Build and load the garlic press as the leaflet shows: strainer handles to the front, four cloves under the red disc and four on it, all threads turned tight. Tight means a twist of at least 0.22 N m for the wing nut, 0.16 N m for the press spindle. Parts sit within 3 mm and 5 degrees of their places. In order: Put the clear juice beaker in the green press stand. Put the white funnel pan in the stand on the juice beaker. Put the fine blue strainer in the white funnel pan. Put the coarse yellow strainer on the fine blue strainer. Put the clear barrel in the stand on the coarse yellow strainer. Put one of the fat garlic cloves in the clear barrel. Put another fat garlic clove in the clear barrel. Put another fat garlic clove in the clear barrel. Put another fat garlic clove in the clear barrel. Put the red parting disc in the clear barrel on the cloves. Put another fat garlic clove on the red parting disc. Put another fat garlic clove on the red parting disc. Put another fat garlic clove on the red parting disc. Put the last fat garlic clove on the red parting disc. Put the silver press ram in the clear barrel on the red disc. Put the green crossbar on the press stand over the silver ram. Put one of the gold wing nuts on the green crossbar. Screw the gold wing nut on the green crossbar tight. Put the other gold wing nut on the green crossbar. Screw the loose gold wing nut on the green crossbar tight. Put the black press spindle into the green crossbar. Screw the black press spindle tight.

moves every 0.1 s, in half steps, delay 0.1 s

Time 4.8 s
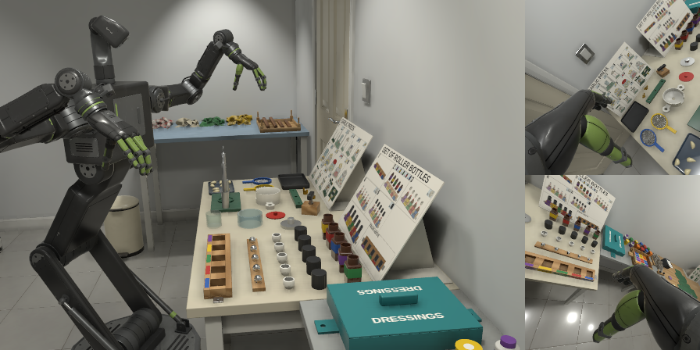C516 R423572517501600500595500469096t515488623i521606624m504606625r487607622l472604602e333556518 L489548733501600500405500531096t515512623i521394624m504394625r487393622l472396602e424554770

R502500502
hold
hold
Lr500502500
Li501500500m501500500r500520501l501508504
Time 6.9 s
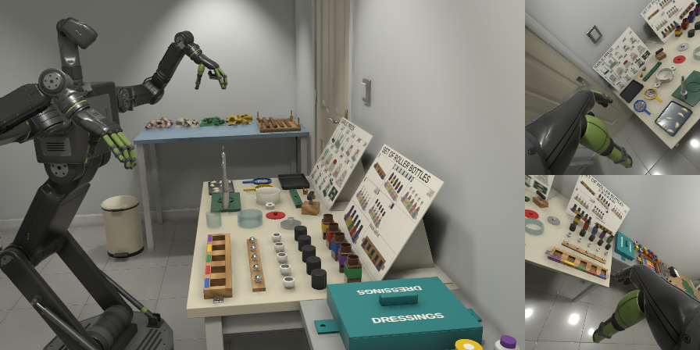C516 R408571532501600500598499482096t515488623i521606624m504606625r487607622l472604602e321556520 L445547755501600500402501518096t515512623i523394624m506394625r490460566l478461560e381554782

hold
hold
hold
hold
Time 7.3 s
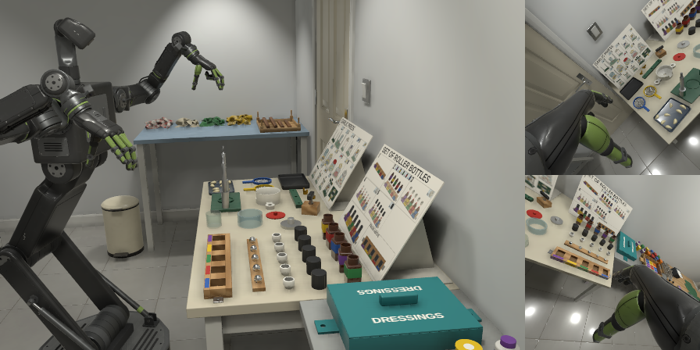C516 R410572532500600500598500483096t515488623i521606624m504606625r487607622l472604602e320556520 L445548755500600500401500517096t515512623i523394624m506394625r490460566l478461560e375554783

hold
hold
hold
hold
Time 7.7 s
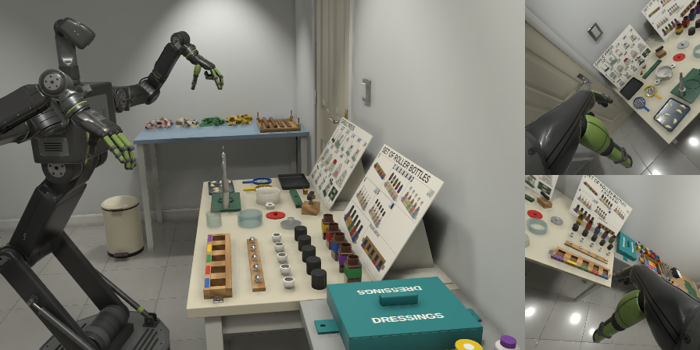C516 R409572533500600500598500483096t515488623i521606624m504606625r487607622l472604602e319556521 L443548756501600500401501517096t515512623i523394624m506394625r490460566l478461560e375554783

L505502495t500499500i501501500m500501500
L512510474500504500500t500488501i500515501m500512500
L522520447500508500500i500515501
L535532418500512500500t500486501i500513500m500512500
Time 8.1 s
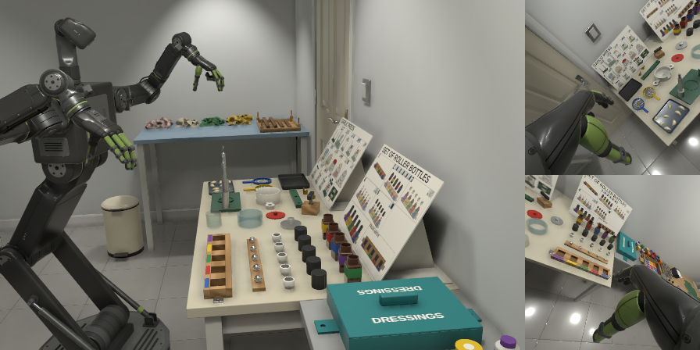C516 R409572533500600500598500483096t515488623i521606624m504606625r487607622l472604602e319556521 L446549752500600500402500519089t515506624i523404626m506401625r490460566l478461560e375554783

L546542398500516500500t500491500m500505500
L552546387498518500500t500495500i500503500m500505500
L552546385498518498500i500501500m500501500
L550548384498518498500t500495500i500503500m500503500r500500499l500500499
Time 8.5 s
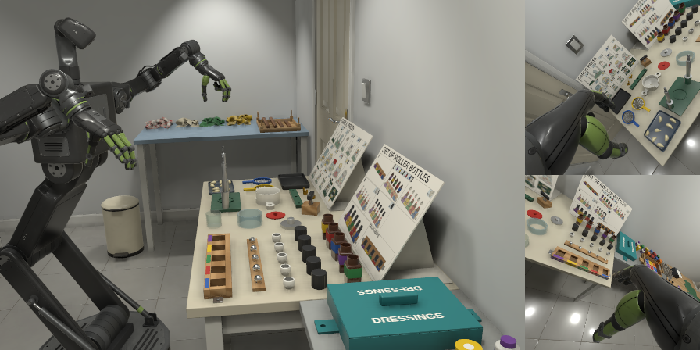C516 R409572533500600500598500483096t515488623i521606624m504606625r487607622l472604602e319556521 L456558730500600501405499531069t515495624i524412625m506409625r490460566l478461560e378541781

L550548384498518498500t500499500i500501500m500503500e560420455
L548548384496518497500t500496500i500502500e574434442
L544548381496518497500t500502500i500499500l501500500e579442433
L537548380498520498500r500500501e580454427
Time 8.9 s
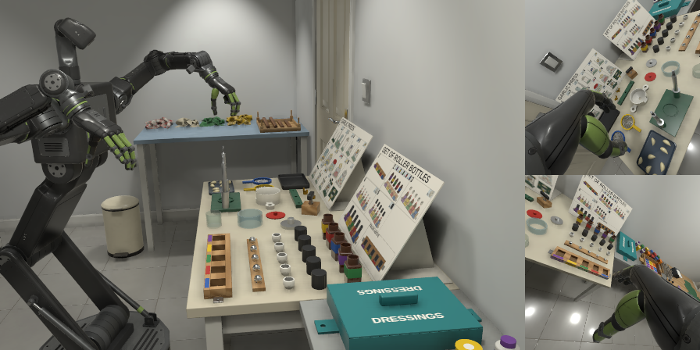C516 R409572533500600500598500483096t515488623i521606624m504606625r487607622l472604602e320556521 L467569705500600501410499544064t515492624i523414625m506412625r490460565l478461559e390523772

L529550379498520498500t500502500
L519552377498520500500
L511552376498520500500
L503552377496522497500
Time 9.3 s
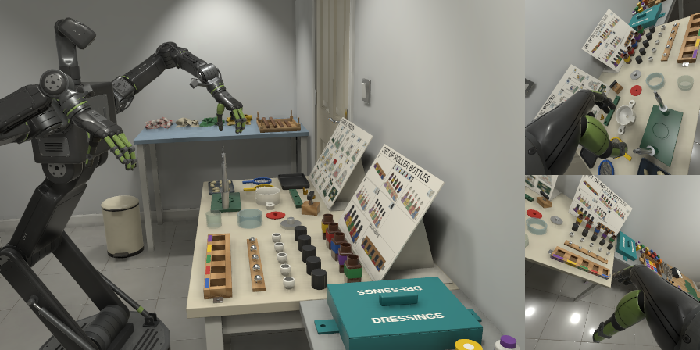C516 R409572532500600500598500483096t515488623i521606624m504606625r487607622l472604602e319556521 L473580678499600501417499556066t515494624i524413625m506412625r490460566l479461559e408514754

L494552378496522497500
L486550382498520498500e562536425
L480548390498520500500e568590454
L486532431498514500500e547586481
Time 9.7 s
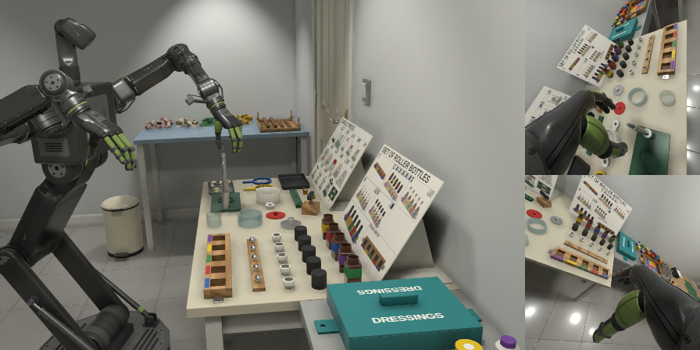C516 R409572532500600500598500483096t515488623i521606624m504606625r487607622l472604602e319556521 L471592652500600501427499569066t515494624i524413625m506412625r490460566l479461559e422517735

L495510479e517538496
Le502508502
hold
hold
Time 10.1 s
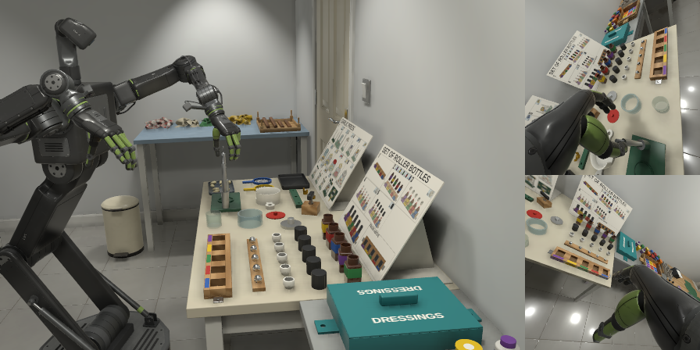C516 R409572533500600500598500483096t515488623i521606624m504606625r487607622l472604602e319556521 L471595646500600500430500572066t515494624i524413625m506412625r490460566l479461559e428528733

hold
hold
hold
hold
